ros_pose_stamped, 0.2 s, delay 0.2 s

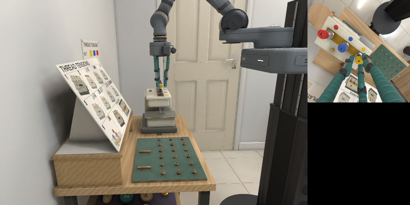R 510 -144 240, 0 0 -100, -99 15 0, 32. Base. Camera 561 832 413, -2 -96 -26, -100 2 -2
pose: {position: {x: 0.5096, y: -0.1441, z: 0.2403}, orientation: {x: -0.651, y: 0.759, z: 0.000, w: 0.001}}
gripper: {position: 0.0323}
base: {forward: 0.0000, left: 0.0000, turn_left: 0.000}

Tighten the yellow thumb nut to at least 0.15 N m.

pose: {position: {x: 0.5097, y: -0.1440, z: 0.2403}, orientation: {x: -0.862, y: 0.507, z: 0.000, w: 0.001}}
gripper: {position: 0.0174}
